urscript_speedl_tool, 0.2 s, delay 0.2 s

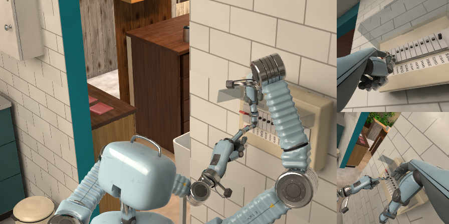R 221 715 1406, 0 100 0, 5 0 100, 108, tips 16 23 126, 25 155 127, 7 155 127, -11 156 122, -28 156 103. L 245 977 1621, 79 39 46, -11 84 -53, 0, tips 34 -119 85, 32 -167 127, 6 -62 69, -9 -58 62, -21 -58 57. Camera 2456, -1 46 89, 100 2 0

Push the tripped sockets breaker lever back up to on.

speedl(in_tool([0.000, 0.000, 0.000, 0.00, 0.00, 0.00]), a=5) # right
rq_move(0) # right
set_thumb([0.000, 0.000, 0.000]) # right
set_index([0.000, 0.000, 0.000]) # right
set_middle([0.000, 0.000, 0.000]) # right
set_ring([0.000, 0.000, 0.000]) # right
set_little([0.000, 0.000, 0.000]) # right
speedl(in_tool([0.022, -0.043, -0.027, 0.00, 0.00, 0.00]), a=5) # left
rq_move(255) # left
set_thumb([0.000, 0.000, 0.000]) # left
set_index([0.000, 0.000, 0.000]) # left
set_middle([0.000, 0.000, 0.000]) # left
set_ring([0.000, 0.000, 0.000]) # left
set_little([0.000, 0.000, 0.000]) # left
